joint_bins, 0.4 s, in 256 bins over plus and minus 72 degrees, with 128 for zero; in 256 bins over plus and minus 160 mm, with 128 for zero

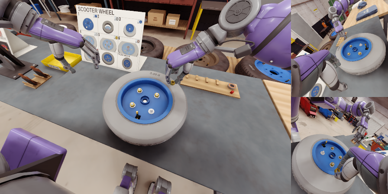R joints 126 31 -90 94 124 -66 -54, 469 12 140, -1 4 -100, -35 94 4, 5, tips 15 32 124, 16 59 125, 7 45 62, -10 43 55. L joints 149 99 -95 125 113 -75 -22, 373 317 197, 0 0 -100, -64 76 0, 60, tips 15 -9 124, 21 -85 125, 4 -84 125, -12 -85 122. Torso joints 341. Base. Head 19 55. Camera 179 24 411, 55 19 -81, 33 -94 0

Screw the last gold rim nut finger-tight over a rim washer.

129 123 128 152 123 137 141 0 128 128 128 128 128 128 128 128 128 128 128 128 128 128 128 128 128 128 128 160 128 128 128 128 128 128 128 128 128 128 128 128 128 128 128 128 128 128
